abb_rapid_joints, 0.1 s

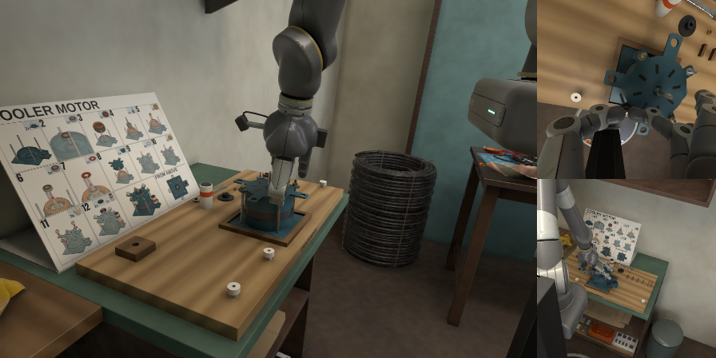R joints -32 39 -26 132 38 11 52, 473 9 116, 12 -15 -98, 11 -98 16, 3, tips 0 -14 159, 30 111 168, 0 12 160, -30 111 168. Torso joints 883. Camera 305 635 379, 28 -90 -34, -95 -32 6
MoveAbsJ [-32.0,38.9,-26.2,131.5,37.5,11.5,52.5], vmax, fine, tool0;
g_MoveTo 2.5;
Set_thumb [0.0,-14.0,158.6];
Set_index [30.3,110.9,167.9];
Set_middle [0.0,11.8,160.4];
Set_ring [-30.3,110.7,168.3];
Set_torso [883.5];

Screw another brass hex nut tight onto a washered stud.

MoveAbsJ [-33.2,39.3,-27.7,131.7,43.2,11.8,59.1], vmax, fine, tool0;
g_MoveTo 0.0;
Set_thumb [0.0,3.7,146.4];
Set_index [30.3,102.8,172.9];
Set_middle [0.0,-14.3,141.4];
Set_ring [-30.3,103.7,172.5];
